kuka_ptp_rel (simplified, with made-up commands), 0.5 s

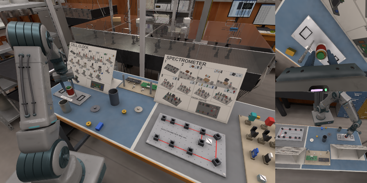R joints -18 32 15 95 -10 54 -1, 528 258 69, 0 0 -100, 61 -80 0, 40. Torso joints 494. Base. Camera -78 -333 595, 77 16 -62, 19 -98 -1

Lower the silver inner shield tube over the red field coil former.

PTP_REL {A1 0.06, A2 -0.17, A3 0.06, A4 -0.15, A5 0.08, A6 0.32, A7 -0.07}
GRIP(54.7)
